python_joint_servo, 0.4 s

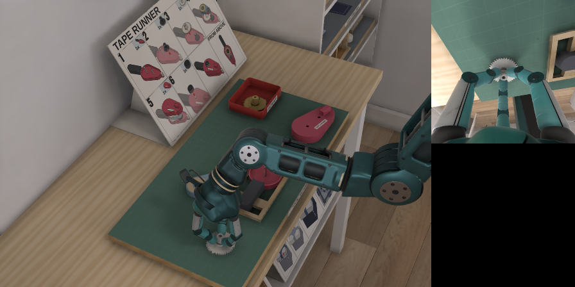R joints -29 12 86 23 -65 144, 438 243 50, 0 0 -100, -47 -88 0, 13, tips 0 -14 153, 14 8 153, -13 7 153. Torso joints 766. Camera -172 821 1098, 53 -50 -68, -71 -70 -3
arm.servo_j([-0.509, 0.217, 1.508, 0.393, -1.143, 2.514])
arm.gripper.move(0.013)
arm.move_thumb(0.000, -0.014, 0.153)
arm.move_index(0.014, 0.008, 0.153)
arm.move_middle(-0.013, 0.007, 0.153)
torso.move(0.766)

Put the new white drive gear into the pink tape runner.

arm.servo_j([-0.509, 0.215, 1.520, 0.391, -1.150, 2.517])
arm.gripper.move(0.000)
arm.move_thumb(0.000, -0.005, 0.149)
arm.move_index(0.002, 0.001, 0.147)
arm.move_middle(-0.002, 0.001, 0.147)
